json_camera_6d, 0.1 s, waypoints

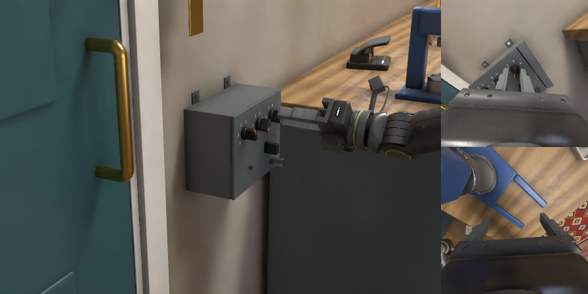R 579 -190 1247, 1 94 34, 96 -11 27, 110. L 121 -53 1143, -88 -17 44, 34 43 84, 24. Camera 365, -1 -94 -34
{"right": {"position": [0.579, -0.190, 1.247], "rotation": [-0.290, -0.325, 0.900, 0.957, -0.111, 0.268], "gripper": 0.110}, "left": {"position": [0.121, -0.053, 1.143], "rotation": [0.328, -0.889, 0.319, 0.335, 0.426, 0.841], "gripper": 0.024}}

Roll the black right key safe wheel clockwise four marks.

{"right": {"position": [0.579, -0.190, 1.247], "rotation": [-0.291, -0.326, 0.899, 0.957, -0.110, 0.270], "gripper": 0.110}, "left": {"position": [0.112, -0.055, 1.149], "rotation": [0.325, -0.893, 0.312, 0.338, 0.418, 0.844], "gripper": 0.000}}
